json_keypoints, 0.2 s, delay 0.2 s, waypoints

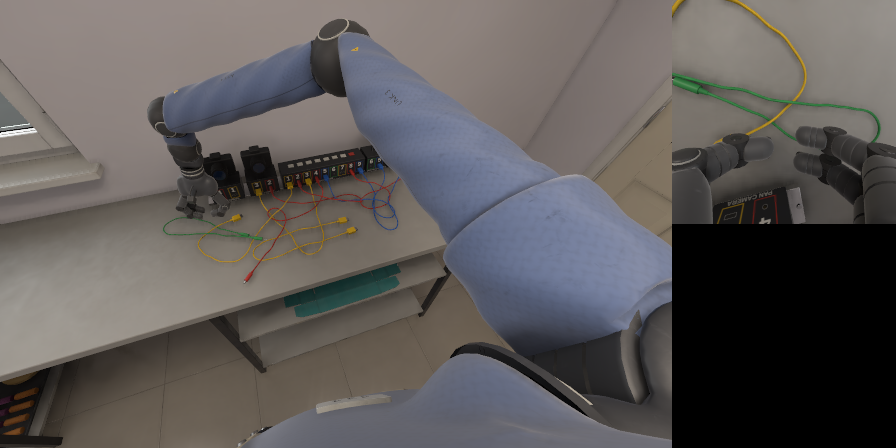R 845 193 59, 3 13 -99, 24 96 13, 21, tips 0 -22 159, 15 21 160, -15 21 160. Base. Head -19 49. Camera 133 -27 709, 62 -21 -76, -32 -95 0
{"arm": {"points": [841.1, 178.0, 177.6, 840.2, 173.8, 56.0, 850.1, 213.0, 61.4], "thumb": [0.0, -22.2, 158.6], "index": [15.2, 20.9, 160.2], "middle": [-15.2, 21.1, 160.2]}, "base": [0.0, 0.0, 0.000], "head": [-0.325, 0.851]}

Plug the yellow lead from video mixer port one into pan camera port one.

{"arm": {"points": [835.0, 162.8, 174.3, 834.0, 149.9, 53.0, 860.2, 185.2, 57.0], "thumb": [0.0, -24.2, 158.5], "index": [15.2, 22.9, 160.2], "middle": [-15.2, 22.7, 160.2]}, "base": [0.3, 0.0, 0.000], "head": [-0.319, 0.850]}
